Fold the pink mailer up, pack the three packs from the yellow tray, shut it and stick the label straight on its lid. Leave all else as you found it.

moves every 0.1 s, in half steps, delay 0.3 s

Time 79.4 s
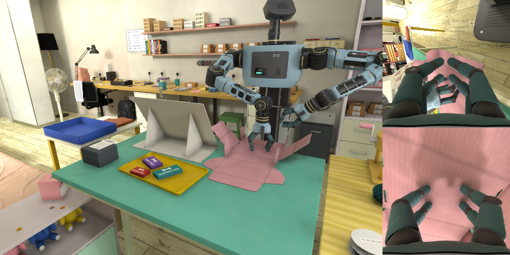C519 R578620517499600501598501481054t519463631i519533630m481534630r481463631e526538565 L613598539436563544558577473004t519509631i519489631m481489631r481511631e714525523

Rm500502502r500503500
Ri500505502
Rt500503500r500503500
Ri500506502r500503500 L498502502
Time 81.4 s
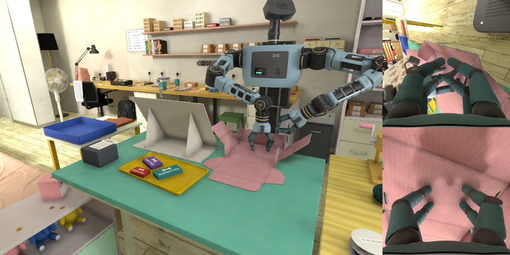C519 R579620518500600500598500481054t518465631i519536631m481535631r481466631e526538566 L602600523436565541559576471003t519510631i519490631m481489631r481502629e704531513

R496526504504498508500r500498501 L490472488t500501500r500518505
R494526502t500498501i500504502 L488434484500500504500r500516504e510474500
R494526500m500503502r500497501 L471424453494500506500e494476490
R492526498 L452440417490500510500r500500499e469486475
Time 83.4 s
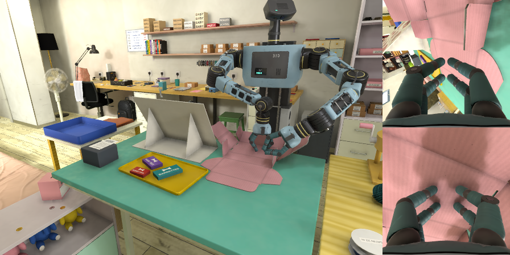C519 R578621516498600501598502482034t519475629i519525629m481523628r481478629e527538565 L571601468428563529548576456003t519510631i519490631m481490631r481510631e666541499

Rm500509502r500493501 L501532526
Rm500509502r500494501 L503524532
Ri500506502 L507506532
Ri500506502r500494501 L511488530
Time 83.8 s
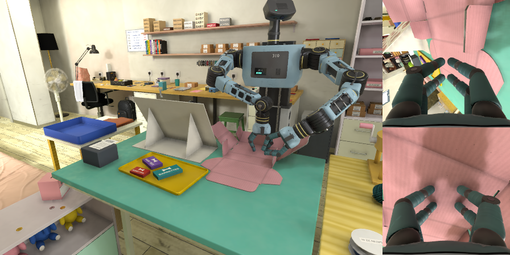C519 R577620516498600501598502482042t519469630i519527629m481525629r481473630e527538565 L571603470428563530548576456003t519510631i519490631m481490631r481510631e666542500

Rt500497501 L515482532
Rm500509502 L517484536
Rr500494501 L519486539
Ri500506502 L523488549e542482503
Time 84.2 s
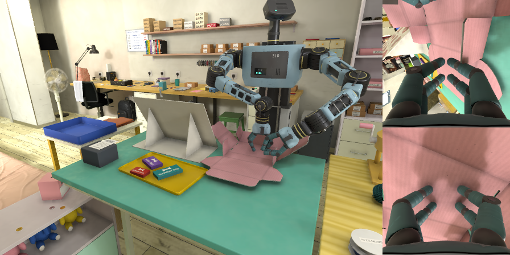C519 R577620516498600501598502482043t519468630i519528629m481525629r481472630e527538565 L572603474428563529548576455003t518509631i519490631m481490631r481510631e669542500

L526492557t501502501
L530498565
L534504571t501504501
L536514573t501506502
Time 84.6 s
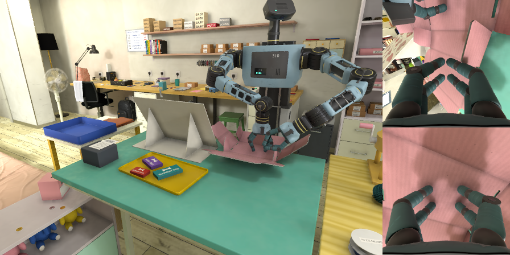C519 R577620516498600501598503482043t519468631i519528629m481525629r481470630e527538565 L576599481428563529548575455001t518507630i519490631m481490631r481510631e677539501

Rr500496501 L536524573t501507502
L534534569t501508503
L530540561t501509503
L521536543t500510503
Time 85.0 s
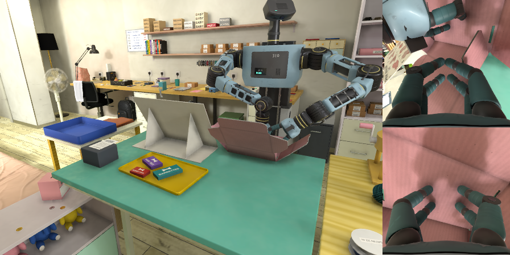C519 R577620516497600501598503482043t519468631i519528629m481525629r481470630e527538565 L580599490429564529549575455000t519505629i519490631m481490631r481510631e683537502

Lt500511503
Lt500511503
L500512502502502500500t500509503
Lt499509503r500503501
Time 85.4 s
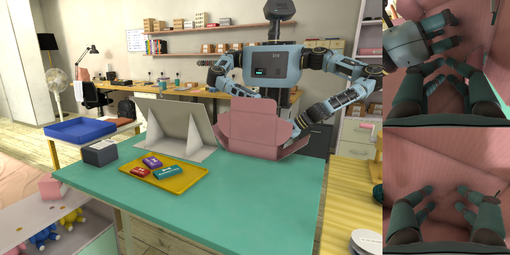C519 R577620516497600501598503482044t518468631i519528629m481525629r481470630e527538565 L585603499428564529549575456002t519508630i519490631m481490631r481508630e690538505

Lr500504501
hold
Lr500505501
R496520504i500507502 Lt499507502r500505502
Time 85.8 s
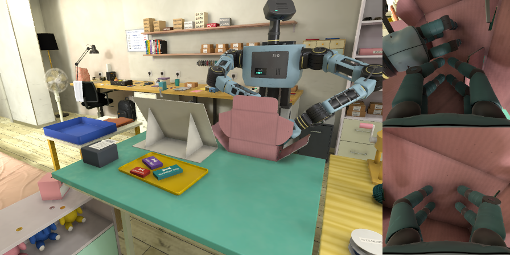C519 R577620516497600501598503482044t518468631i519528629m481525629r481469630e528538565 L586604500429564530549575456004t519510631i519490631m481490631r481507630e690537505

R494506504t500497500m500510502r500495500 Lr500506502
R492488506t500495500i500509502m500511502r500494500 Lt499506502
R492470506t500495500i500509502m500511502r500494500 Lr500507502
R492452506t500505500i500496501m500497501r500505500 Lr500507503
R488428510t500505501i500495501m500496501r500505501 Lr500508503
R480412513500500498500t500505500i500495500 Lr500509503
R471406519496504490500t500505500i500495500m500495500r500505500e439450528 Lr500509503
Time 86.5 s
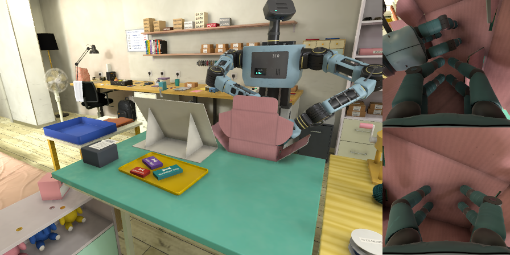C519 R576618517497600502598504482056t518463631i519535631m481535631r481464630e526536565 L585604499429564530549575456004t519510631i519490631m481490631r481507630e690537505

R467410523493508480500t500505500i500495500m500495500r500505500e423454546 Lt499505501r500509503
R467426525489512470500t500505500i500495500m500495500r500505500 Lr500510503
R469442525487514464500t500505500i500495500m500495500r500505500
R473458523487516462500t500505500i500495500m500495500r500505500 Lr500510503
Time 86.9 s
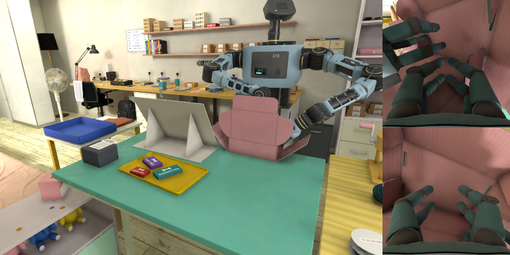C519 R573605519499600501598501481042t518471631i519528631m481528631r481470631e518529569 L585604499429564530549575456004t519511632i519490631m481490631r481507630e690537505

R475468523485516462500t500505500i500495500m500495500r500505500 Lr500511503
R477476521485516462500t500505500i500495500m500495500r500505500 Lt500504501
R477478521485514460500t500505500i500495500m500495500r500505500 Lr500511503
R479482521485514460500t500505500i500495500m500495500r500505500 Lr500512503
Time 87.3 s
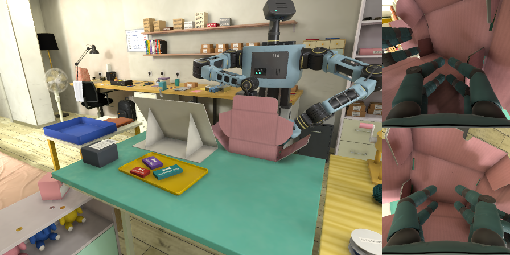C519 R569596522517598493595482474030t518477631i519523631m481522631r481476631e505528580 L585604499429564529549575455004t518511631i519490631m481490631r481508631e690537505

R479484521485514460500t500505500i500495500m500495500r500505500
R481488523485516462500t500505500i500495500m500495500r500505500
R481488523483516462500t500505500i500495500m500495500r500505500 Lt500503501r500513503
R483490530483516462500t500505500i500495500m500495500r500505500
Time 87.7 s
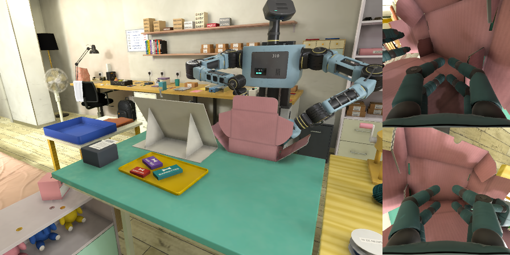C519 R567593525536592483587460469018t518483631i519517631m481517631r481482631e497531594 L585604499429564529549575455004t519511631i519490631m481490631r481508631e690537505

R485492534481514461500t500504500i500496500r500505500
R487496546481514463500t500504498i500495498m500495498r500505498
R490502558479514465500t500509496i500487494m500487494r500513494 Lt499502501r500514504
R498514580477510477500t500500501i500499500m500499500r500501500
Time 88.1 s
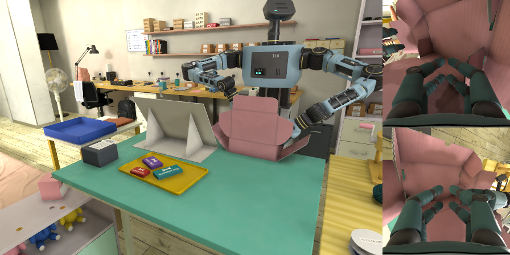C519 R565590529552580472574441467007t518489631i519511631m481511631r481487631e492534608 L585604499429564529549575455005t519511631i519490631m481490631r481508631e690537505

R505522594478508487500t500498502i500502502m500503502
R508520578484504496500i500503502
Rt500499500m500502501 Lt500502501r500514503
R506506518496500500500 Lt500501501r500514503
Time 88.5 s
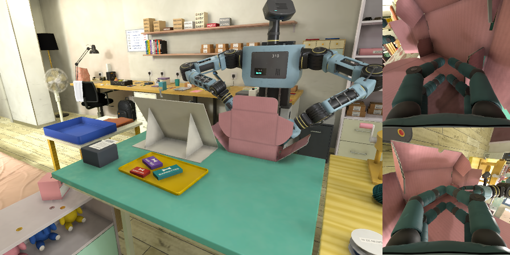C519 R563591538562567459560426470000t518492630i519507630m481507630r481492630e491535626 L585604499429564529549575455004t518510631i519490631m481490631r481508631e690537505

hold
R502502500 Lt500501500
Lt500501500r500515504
R500502500
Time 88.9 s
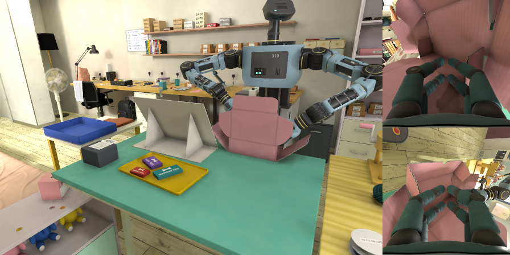C519 R564592546562564455559424474002t518491631i519509631m481509631r481491631e491535632 L585604499429564529549575455004t518511632i519490631m481490631r481509631e690537505

R498514496 Lt500501500r500516504
R498528490
R496538488e501510480
R494542482 Lr500516504
R485532466500502500500
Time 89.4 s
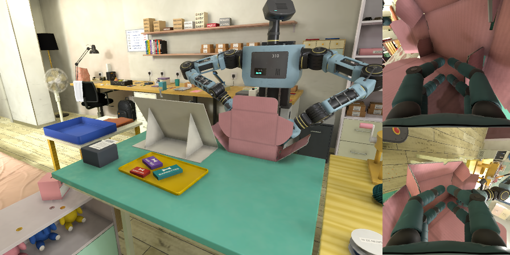C519 R564593546562564455559424474002t518491631i519509631m481509631r481491631e491535632 L585604499429564529549575455004t518510631i519490631m481490631r481509631e690537505

R473522445 Lr500517504
R464520431506502496500
R462528425512500492500t500495502 Lt501500500
R466534429520500489500t500493503
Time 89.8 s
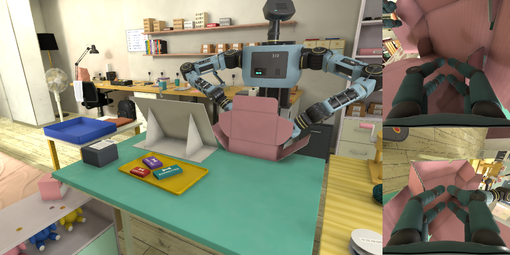C519 R564599544562564454559424474001t518491631i519509631m481509631r481491631e491537629 L585604499429564529549575455004t518510631i519490631m481490631r481509631e690537505

R476538439524500485500t500491504
R487532456529500481500t500489504
R499526470529502481500t500488504 L498504502
R504516482520502485500t501488503 L498466510e506482498
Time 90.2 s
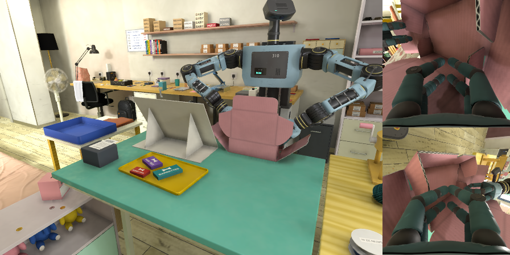C519 R558601533564565458557424470000t518497629i519511632m481509631r481491631e492540621 L585604499429564529549575455004t519510631i519490631m481490631r481509631e690537505

Rt501488503 L504426518502500500500t499506499i500494500m500494500r500523502e522464503
Rt501489503r500498501 L538416517498492494500t499518500i500483500m500482500r500534498e554442517
R502510504500500498500r500495502 L580428510492482486500t499524500i500475500m500475500r500520497
Rr500494503 L614452501489474478500t500519500i500480500r500507497
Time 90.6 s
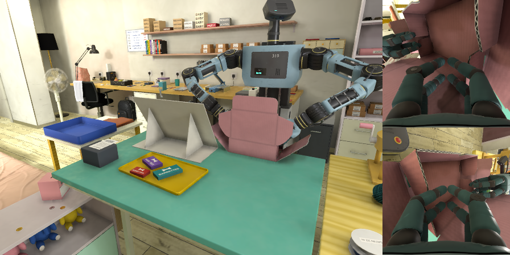C519 R557604527570564468550425457002t519492630i519510631m481509631r481494630e494543612 L585602499429564529549575455004t519510631i519490631m481490631r481518633e691535505

Rt500492502r500493503 L630466494487470476500r500497499
Rr500492503 L636470492485470474500
Rr500492503 L638472490485470474500r500497500
Rr500491503 L637478482487474476500
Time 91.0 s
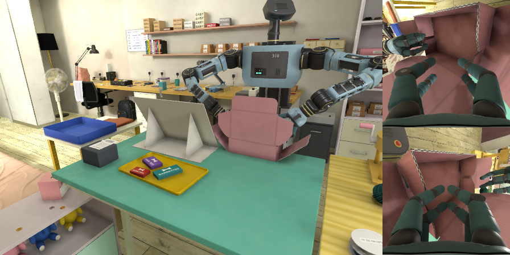C519 R557604527570564469549425456004t519490631i519510631m481510631r481494630e494543612 L597591500432570520558569457049t518533631i519468631m481468631r481539631e705526513

L635486472489478480500
Rr500491503 L629502456492486486500
Rt500493502r500491502 L622522445
Rr500491502 L601558447
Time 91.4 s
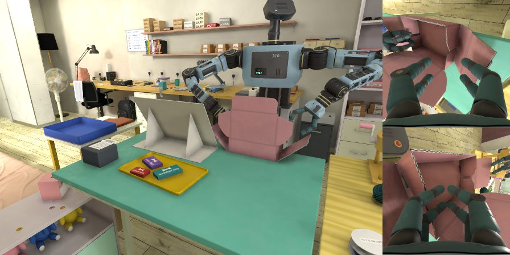C519 R557604527570564469549425456004t519490631i519510631m481510631r481493631e494543612 L618587498439579504573557462054t519535631i519465631m481465631r481536631e718520529

Rr500491502 L577584456
Rr500491502 L549574473
Rt500494503r500491502 L524546485
L510520496
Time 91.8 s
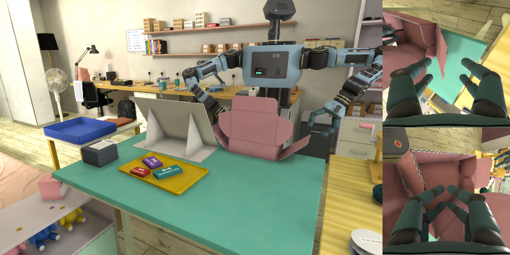C519 R557604527570564469550425456004t519490631i519510631m481510631r481492631e494543612 L634590491443582500577553464054t519535631i519465631m481465631r481536631e722518535

Rt500494502r500490502 L502506500
hold
Rt500494501r500490503
hold
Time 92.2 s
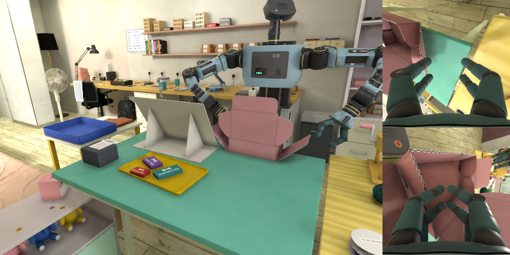C519 R557604527570564469550425456004t518490632i519510631m481510631r481491631e494543612 L640599488443582500577553464054t519535631i519465631m481465631r481536631e721518534

L496512502
L492532506
L486542510
Rt501494502 L476534515
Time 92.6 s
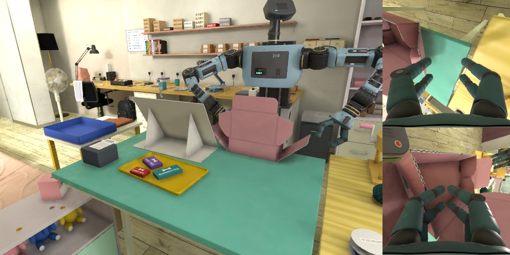C519 R557604527570564469550425456003t518490631i519510631m481510631r481490631e494543612 L641599488443582500577553464054t519535631i519465631m481465631r481536631e721518534

L457506521500504496500
Rr500492503 L437472526498510492500
L417448528494518486500
L403438527491524480500
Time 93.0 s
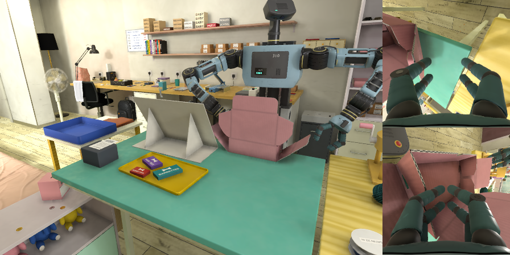C519 R557604527570564469550425456003t518490631i519510631m481510631r481490631e494543612 L639605489443582500577553464054t519535631i519465631m481465631r481536631e719520531

R500512504492500502500r500493502 L395444531487524472500
R500512504480500509500 L393454535483520466500e430518412
R502514504468500517500 L399464539479514463500t500501500i500499500
R502514506461498521500 L407474541477506463500
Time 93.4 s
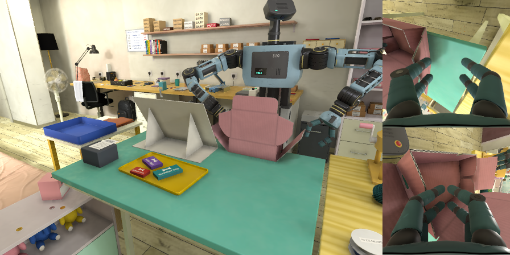C519 R557604527570564469550425456003t519491631i519510631m481510631r481490632e494543612 L627598493450586503577546456054t519535631i519465631m481465631r481536631e715522524

R504514506464498517500t500493502 L415486540477500465500i500497500m500499500r500501500
Rt500492502r500492502 L421498534481496469500t500501500
R504512508486500504500 L427508526481494475500t500502500i500496500m500498500r500502500
R504512508494500500500t500491502 L429520518477492481500e387516445
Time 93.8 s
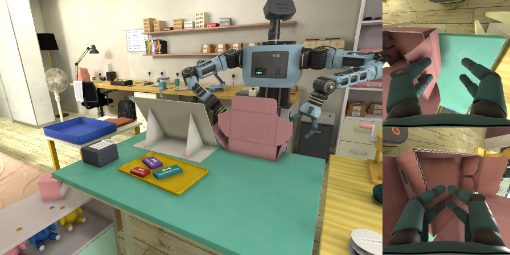C519 R557604526563566459557425468002t519492631i519510631m481510631r481491631e493542616 L612593499467594497580526446055t519536631i519465631m481465631r481536631e701524510

Rt501490502e500502500 L434530512472492489500i500494500m500498500r500502500
Rr500493501 L438540506468494495500t500501500i500492501
L446550501468496501500i500491501
Rt501490503 L456558497472498507500i500492501
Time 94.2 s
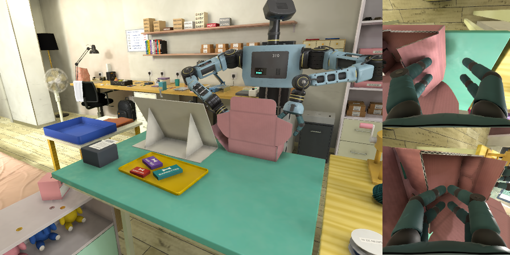C519 R557604526561565454560425474001t518493630i519510631m481510631r481490632e493542617 L601594502481597485584509446055t519537631i519466631m481463631r481537631e684527500

Rt501489503 L470562491474498511500t500499500i500495500m500501500r500499500
L480562485478498513500i500498500
L490558482480500513500t500497500i500503500m500503500r500496500
Rt501489504 L496552484482500512500t500497500r500497500
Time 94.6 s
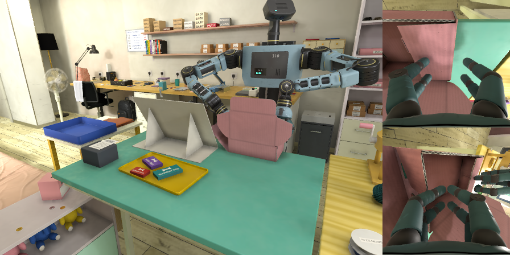C519 R557604526561565454560425474002t518492630i519510631m481510631r481490631e493541616 L593602502481593470585500448063t519538631i519459631m481462631r481538631e674532498

Rr500494502 L502542488484500510500t500495500i500510500m500505500r500495500
L504532492486500508500t500495499m500509499r500491499
Rt501489503 L506526494490500506500r500492499
Rr500495502 L506522494490500506500t500494499i500508499m500509499r500491499
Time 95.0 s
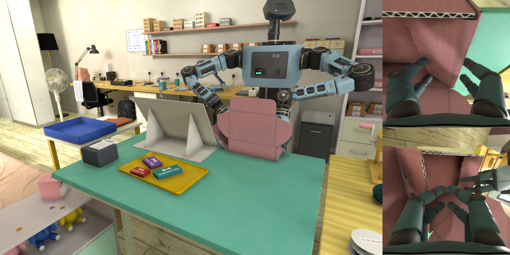C519 R557604526561565454561425474003t518491631i519510631m481510631r481489631e493541616 L591610499475588460585501448059t519535631i519460631m481465631r481535631e673537499

L508518496t500494500i500508499m500508499r500492499
L506514498t500494500i500508499
L506512498t500495500i500507499m500506499r500494499
Rr500496502 L504510498t500495499i500507499m500505499r500495499
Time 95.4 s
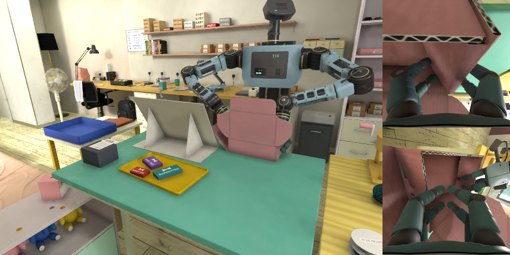C519 R557604526561565454560425474003t518490631i519510631m481510631r481489631e493541616 L592614498472585455585501448045t519529630i519467631m481474630r481526630e674539500

Rt502490503 L504508498t500495499i500508499m500506499r500494499
Rt502490502 L504506498t500494499i500509499m500507499r500493499
Rr500496501 L504504498t500494500i500509499m500508499r500493499
Rr500496501 L504504498t500494499i500510498m500509498r500492498
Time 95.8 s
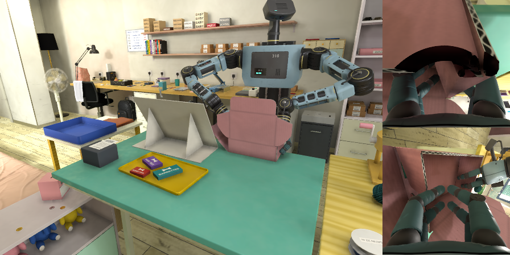C519 R557604526561565454560425474003t518490631i519510631m481510631r481489632e493541616 L592616497472584454585501448033t519522630i519474630m481480629r481520629e675540500

L506500498498500500500t500495499i500510498m500509498r500491498
L506494496t500495498i500511497m500510496r500490496
L506492496496500502500t500495498i500512497m500512496r500489496
Rr500495501 L504492496t500494498i500514496m500513495r500488495
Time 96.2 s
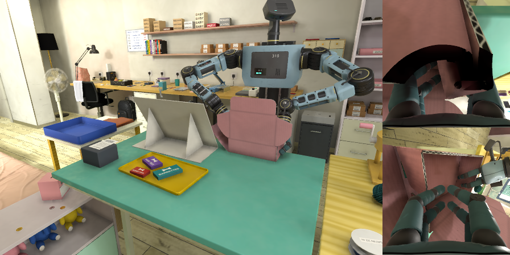C519 R557604527561565454560425474003t519491631i519510631m481510631r481491632e493541616 L593616497471584454585500448023t519517629i519478630m481484629r481516629e675540500

Lt500494498i500515495m500514494r500487495
Lt500494498i500516495m500516494r500487495
Rr500494501 Lt500493498i500517494m500517493r500486494
Rt500489503 Lt500493497m500518492r500485493
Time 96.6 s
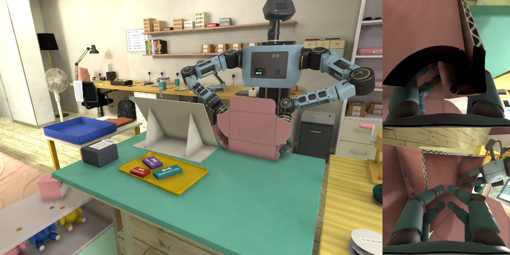C519 R557604527561565454560425474003t519491631i519510631m481510631r481491631e493541617 L593616497471583453585501448020t519515629i519479630m481484629r481515629e676540501

Lt500492497i500517494m500518492r500484493
Rr500493502 Li500516493m500519491r500483492
Lt500491497i500517493m500519491r500483492
Lt500491496m500520490r500482491
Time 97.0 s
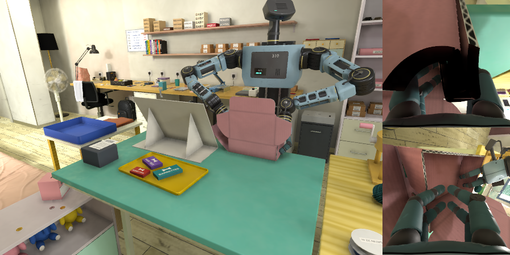C519 R557604527561565454560425474003t519491631i519510631m481510631r481491630e493541617 L593616497471583453585500448016t519514628i519482629m481486629r481513628e676540501

Rt500489503 Lt500491496m500520490r500482491
Rr500493502 Lt500492496m500518490r500483491
Lt500492496i500510495m500520489r500482490
R504514504500500496500t500490503 L500498502496500500500t500491496i500511495
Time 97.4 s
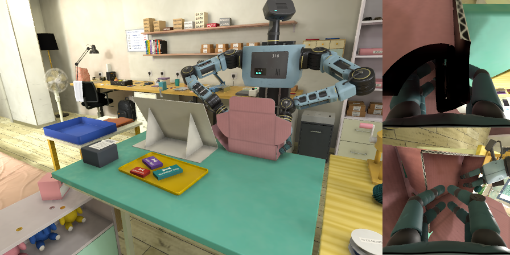C519 R557604527561565454560425474003t519490631i519510631m481510631r481491631e493541617 L594616497471583452585500448005t519511627i519490627m481490628r481510627e676540501

R506516504508502492500 L500502504482502498500t500493498i500508497m500517492r500485492e482506498
R506516504512502488500 L500508506470504497500t500497499i500503499m500512494r500489495
Rt500490503r500493503 L498512508466504501500t500499500i500500501m500509496r500492496
L498516506468502505500t500501500i500498501m500507497r500493497
R504514508502500494500r500490504 L498518506472502509500i500497501m500505498
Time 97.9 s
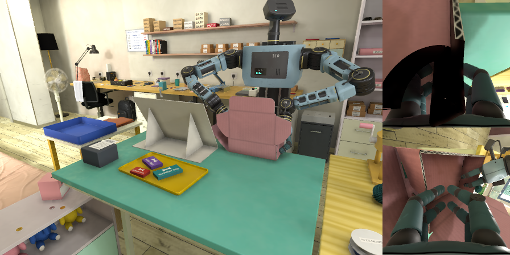C519 R557604527561565456559425471004t518490631i519510631m481510631r481492630e493541616 L594616497471580447585496447005t519510627i519489627m481490628r481510628e674541501

L500520506476502511500t500502501m500503499r500492497
Rt501492502r500489503 L502524506i500501499m500502499r500494497
Rt501493502r500488503 Li500501499m500501499
L504520500r500492497
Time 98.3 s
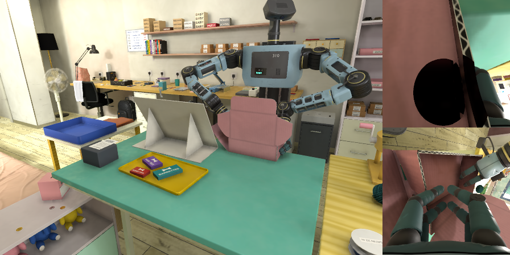C519 R557604527563565457558424469005t518489632i519510631m481510631r481493631e493541615 L593616497470573438584491447010t519513628i519486628m481491627r481514630e672544501

Rr500487503 Lt500494499i500504500m500503500r500487496
Rt502494502
Rt502494501r500486503
R506516504502500494500r500485504 Li500501500r500488496
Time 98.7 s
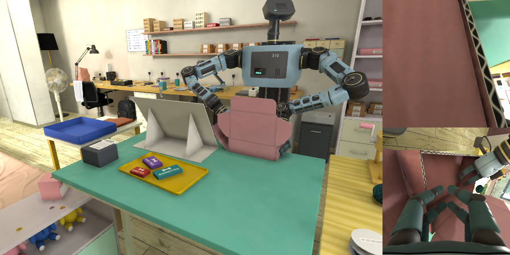C519 R557604527563565457557424469005t518489632i519510631m481510631r481493630e493541615 L593617498470571436585489448010t519514629i519488627m481493627r481516630e671545501

R506516506508500492500t501494501
R508516508514502488500r500484504
R510516510518502486500r500484504
R510514510516502484500t501493502r500484504
